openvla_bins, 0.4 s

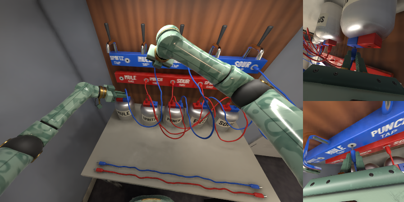R 24 -190 521, -15 -4 99, 93 32 16, 15. L -170 -38 639, 74 6 67, -51 -60 62, 15. Base. Camera 615, 0 -72 -69

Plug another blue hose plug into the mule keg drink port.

129 122 133 128 128 128 0 128 128 128 128 128 128 0 128 128 128
